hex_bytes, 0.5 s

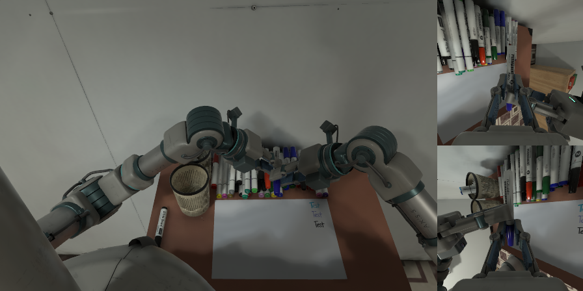R 103 567 436, -62 72 31, 74 67 -8, 15. L 90 563 467, 65 74 17, 76 -64 -10, 14. Camera 1462, -5 72 69, 100 6 0

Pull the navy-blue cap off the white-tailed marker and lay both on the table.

6AC8007AE800800800FEA945802859800800800FFF
